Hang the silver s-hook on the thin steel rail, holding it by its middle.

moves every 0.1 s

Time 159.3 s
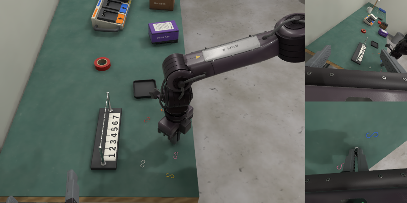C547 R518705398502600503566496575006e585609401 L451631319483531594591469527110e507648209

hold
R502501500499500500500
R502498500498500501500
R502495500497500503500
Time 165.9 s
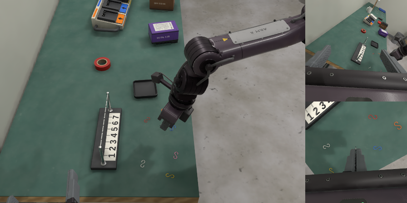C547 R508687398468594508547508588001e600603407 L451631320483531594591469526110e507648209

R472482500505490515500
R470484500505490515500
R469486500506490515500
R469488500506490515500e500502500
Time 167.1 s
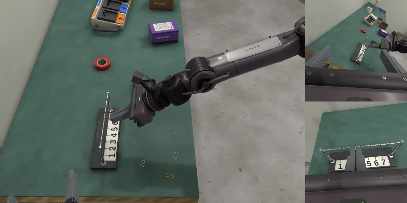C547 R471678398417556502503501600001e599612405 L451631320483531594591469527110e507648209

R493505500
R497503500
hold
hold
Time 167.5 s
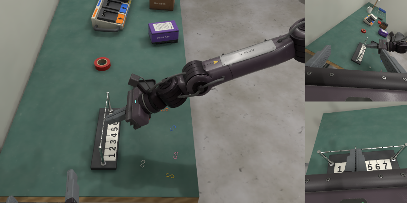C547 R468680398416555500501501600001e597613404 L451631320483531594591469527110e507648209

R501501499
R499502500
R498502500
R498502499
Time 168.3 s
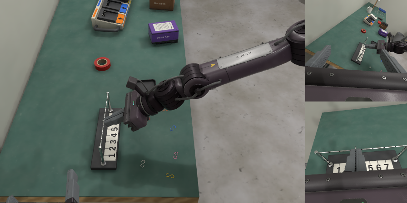C547 R466682397416555500501501600001e595615404 L451631320483531594591469527110e507648209

R502503500
R503503500
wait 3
R502499500500500500523
hold
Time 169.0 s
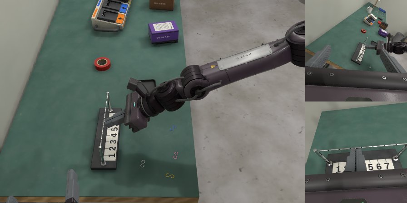C547 R467684398416555500501501600001e595615404 L451631320483531594591469527110e507648209

hold
hold
hold
hold
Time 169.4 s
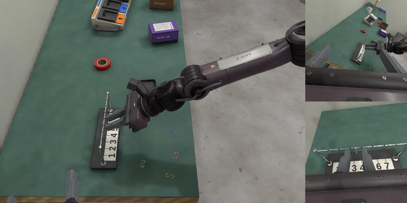C547 R467684398416555500501501600024e595615404 L451631320483531594591469527110e507648209

R504498499
R508495499
R516489500501503501500
R524484502500507501500
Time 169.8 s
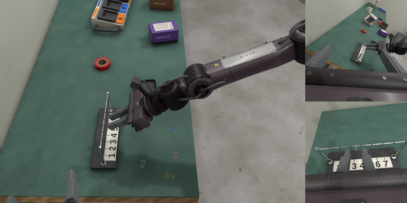C547 R470681397416554502503500600024e599614405 L451631320483531594591469527110e507648209

R531480503500512500500
R535477503500516500500
R533479502500516500500
R526484502500514500500
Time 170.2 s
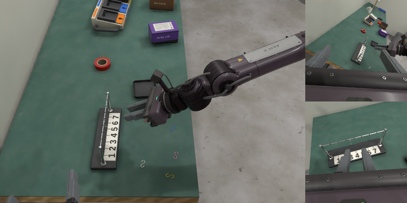C547 R484673399418554520524500597024e611611408 L451631319483531594591469526110e507648209

R517489502500509500500e507495501
R508496501500504500500e502496501
hold
hold
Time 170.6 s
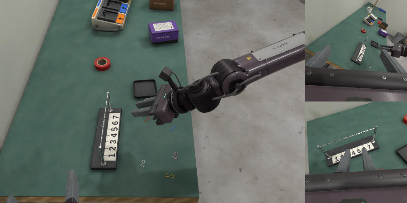C547 R488670399420554527532500595024e614609408 L451631320483531594591469527110e507648209

hold
hold
hold
hold
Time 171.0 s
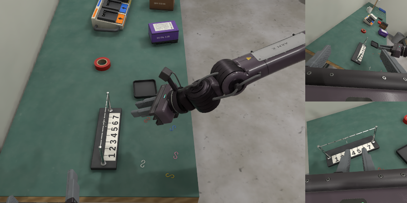C547 R488670399420554527532500595024e614609408 L451631320483531594591469527110e507648209

hold
hold
hold
hold
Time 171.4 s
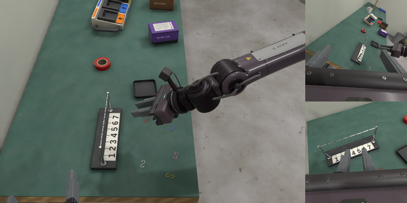C547 R488670399420554527532500595024e614609408 L451631320483531594591469527110e507648209

hold
hold
hold
hold
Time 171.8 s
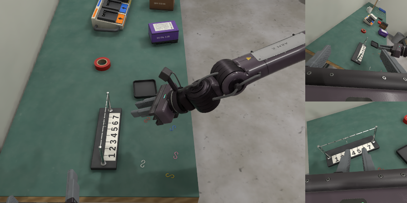C547 R488670399420554527532500595024e614609408 L451631320483531594591469527110e507648209

hold
hold
hold
hold
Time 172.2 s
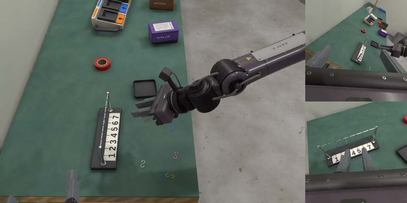C547 R488670399420554527532500595024e614609408 L451631320483531594591469527110e507648209

hold
hold
hold
hold
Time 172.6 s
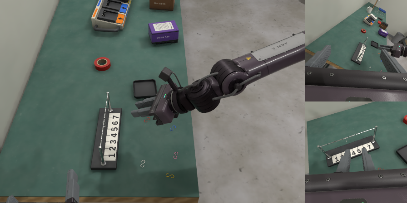C547 R488670399420554527532500595024e614609408 L451631320483531594591469527110e507648209

hold
hold
hold
hold
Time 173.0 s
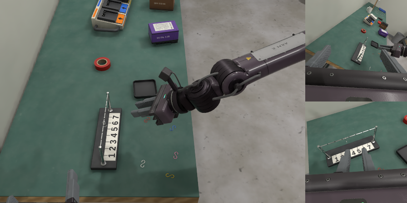C547 R488670399420554527532500595024e614609408 L451631320483531594591469527110e507648209

hold
hold
hold
hold
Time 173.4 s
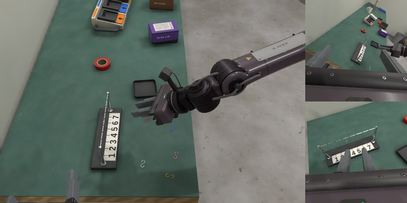C547 R488670399420554527532500595024e614609408 L451631320483531594591469527110e507648209

hold
hold
hold
hold
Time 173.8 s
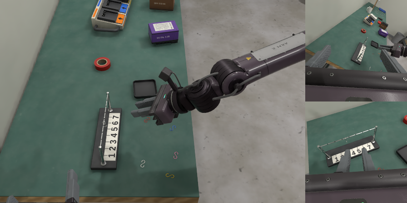C547 R488670399420554527532500595024e614609408 L451631320483531594591469527110e507648209

hold
hold
hold
hold
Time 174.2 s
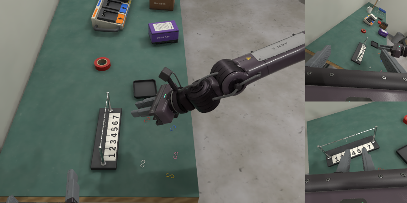C547 R488670399420554527532500595024e614609408 L451631320483531594591469527110e507648209

hold
hold
hold
hold
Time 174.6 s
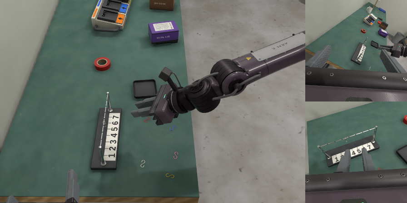C547 R488670399420554527532500595024e614609408 L451631320483531594591469527110e507648209

hold
hold
hold
hold
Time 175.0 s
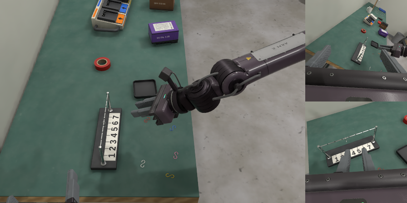C547 R488670399420554527532500595024e614609408 L451631320483531594591469527110e507648209

hold
hold
hold
hold
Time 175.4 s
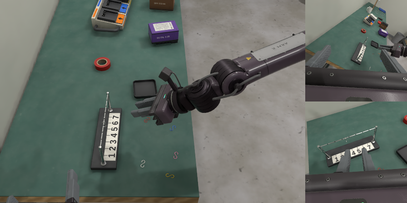C547 R488670399420554527532500595024e614609408 L451631320483531594591469527110e507648209

hold
hold
hold
hold
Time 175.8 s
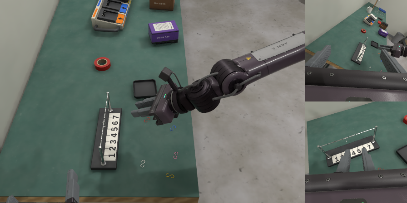C547 R488670399420554527532500595024e614609408 L451631320483531594591469527110e507648209

hold
hold
hold
hold
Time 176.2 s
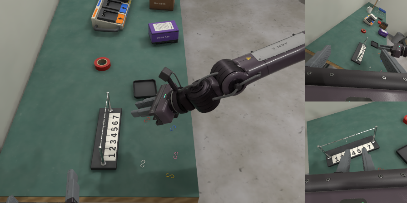C547 R488670399420554527532500595024e614609408 L451631320483531594591469527110e507648209

hold
hold
hold
hold
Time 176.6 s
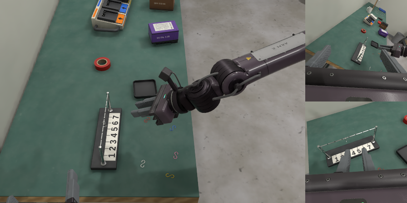C547 R488670399420554527532500595024e614609408 L451631320483531594591469527110e507648209

hold
hold
hold
hold
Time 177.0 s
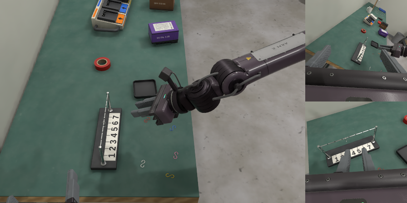C547 R488670399420554527532500595024e614609408 L451631320483531594591469527110e507648209

hold
hold
hold
hold
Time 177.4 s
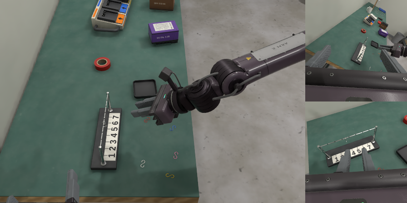C547 R488670399420554527532500595024e614609408 L451631320483531594591469527110e507648209

hold
hold
hold
hold
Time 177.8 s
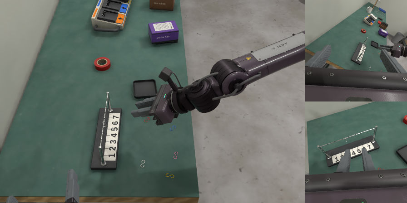C547 R488670399420554527532500595024e614609408 L451631320483531594591469527110e507648209

done
